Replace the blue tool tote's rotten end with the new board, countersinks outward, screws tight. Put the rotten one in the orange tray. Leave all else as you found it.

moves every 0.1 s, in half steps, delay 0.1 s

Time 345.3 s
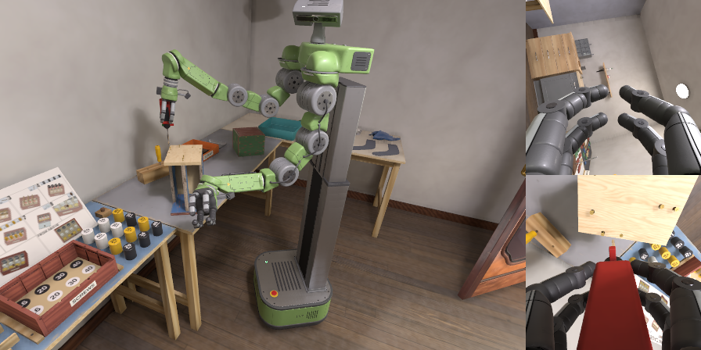C528 R392594550479597493534501406035t518475645i518525645m482526646r482476645e470568578 L464613396509479403479404519011t518514647i518486646m482486647r482514646e527625492

R493516519
R499512508500502500500
hold
hold
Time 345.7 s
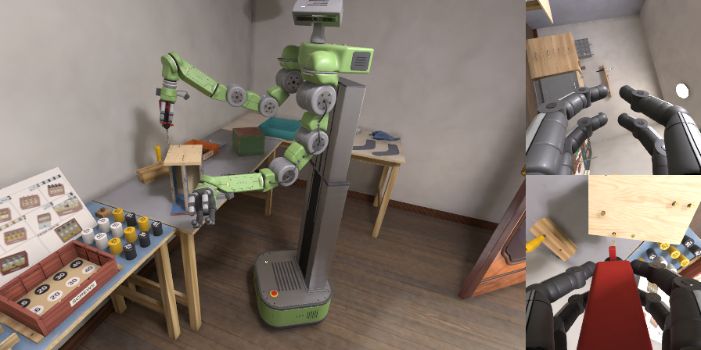C528 R390597554479598495531502405035t518475645i518525645m482526646r482476645e469569580 L463614396509479403479404519011t518514647i518486646m482486647r482514646e527625492

R508496503
R506498502
R508502503
R511504504
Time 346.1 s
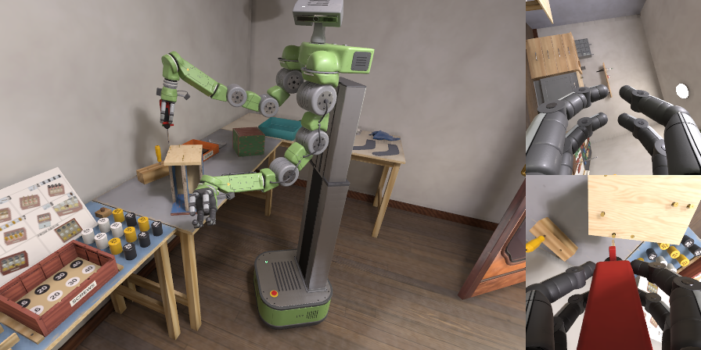C528 R391596554479598495531502405035t518475645i518525645m482526646r482476645e469570580 L464614396509479403479404519011t518514647i518486646m482486647r482514646e527625492

R511510504
R508514503
R504522501
R504528501
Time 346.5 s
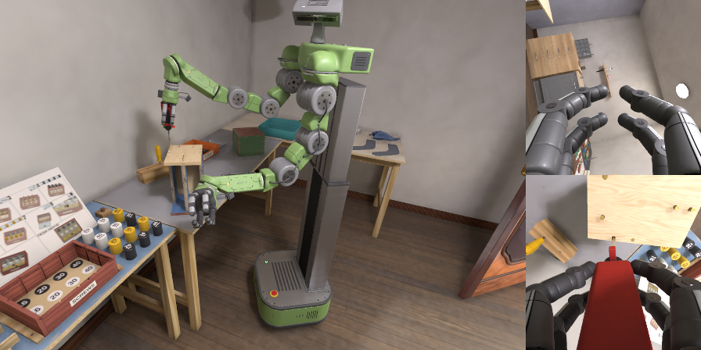C528 R392598554479598495531502405035t518475645i518525645m482526646r482476645e471572580 L463614396509479403479404519011t518514647i518486646m482486647r482514646e527625492

R504540501
R501550503
R499550504
hold
